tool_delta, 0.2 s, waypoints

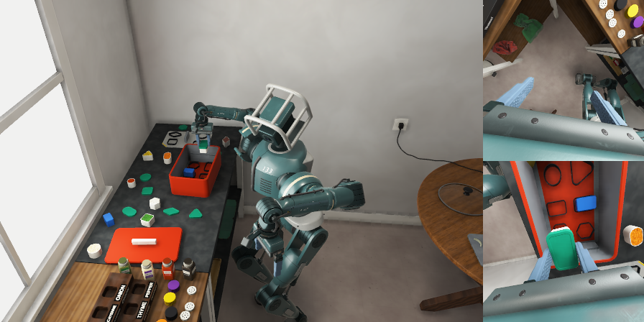R -231 1166 1800, 1 100 -1, -99 1 11, 45. L 61 983 838, 0 100 0, -43 0 90, 110. Base. Camera 1351, -1 58 81, 100 2 0

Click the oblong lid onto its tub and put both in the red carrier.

R500500500500500500490 L500500500 B500500496
